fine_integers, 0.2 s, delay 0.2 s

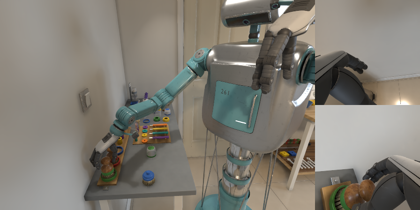R 633 -250 88, 8 -9 -99, 100 2 8, 51, tips 15 14 124, 24 80 125, 6 80 125. L 396 231 492, 0 0 -100, -100 0 0, 96, tips 15 12 123, 21 -106 124, 4 -106 125. Base. Camera 751 355 570, -52 -77 -37, -82 57 -5
63332,-25007,8814,21119,21552,-117,5079,1486,1381,12441,2406,7958,12539,613,7961,12544,39619,23069,49155,22213,-22214,0,9600,1520,1202,12309,2118,-10568,12423,410,-10622,12529,0,0,0

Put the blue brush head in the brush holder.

61812,-23560,12900,21230,21666,-67,7311,1487,258,12442,2407,9086,12539,613,9090,12544,39632,23071,49139,22211,-22215,-4,9600,1520,1202,12309,2118,-10568,12423,410,-10622,12529,-14,-3,1
